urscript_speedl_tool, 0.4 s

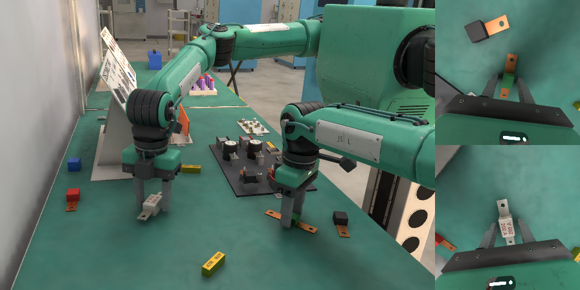R -120 407 665, 0 100 0, 97 0 -25, 48. L 173 412 643, 0 100 0, -59 0 -81, 44. Base. Camera 1229, 2 38 93, 100 -4 0

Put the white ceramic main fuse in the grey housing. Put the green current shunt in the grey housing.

speedl(in_tool([0.001, 0.002, 0.002, 0.01, 0.00, 0.00]), a=5) # right
rq_move(237) # right
speedl(in_tool([0.000, -0.001, 0.000, -0.01, -0.01, 0.00]), a=5) # left
rq_move(246) # left
set_base([0.000, 0.000, 0.000])
